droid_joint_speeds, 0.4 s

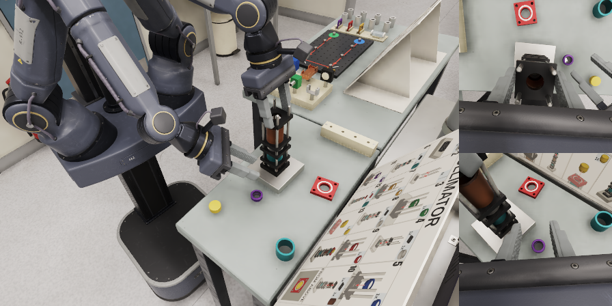R joints -57 51 -43 112 116 34 53, 504 78 121, 49 59 -64, 77 -64 0, 38. L joints -66 49 -85 101 38 56 157, 489 178 197, 25 2 -97, 7 -100 0, 53. Torso joints 584. Base. Camera 834 -220 630, -56 41 -72, 67 74 -9

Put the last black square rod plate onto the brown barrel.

[0.00, 0.00, 0.00, 0.00, 0.00, 0.00, 0.00, 0.65, 0.05, 0.03, 0.07, 0.05, 0.05, -0.09, -0.04, 0.61, 0.001, 0.000, 0.000, 0.000]
